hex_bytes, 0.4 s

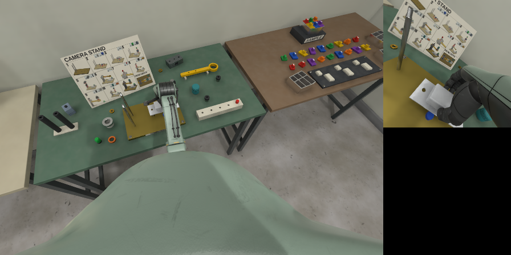R -163 787 595, 0 100 0, -34 0 94, 45, tips 20 23 148, 30 87 150, 8 87 149, -13 51 67. Base. Camera 882, 0 87 49, 100 0 0

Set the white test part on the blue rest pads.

82C7CD8467F37FC80EBE0800800800800800800800800800800800800800800800
